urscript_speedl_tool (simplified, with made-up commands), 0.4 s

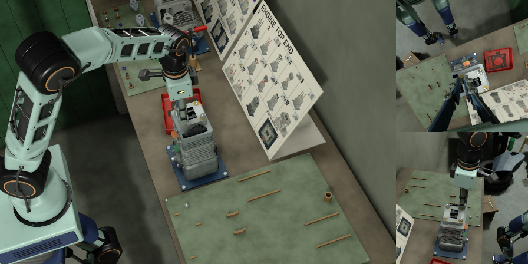R -122 1204 955, 0 100 0, -23 1 97, 12. Base. Camera 1469, -5 80 60, 100 7 0

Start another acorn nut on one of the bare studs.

speedl(in_tool([0.002, 0.002, 0.020, 0.00, 0.00, 0.00]), a=5)
rq_move(255)
set_base([0.000, 0.000, 0.000])
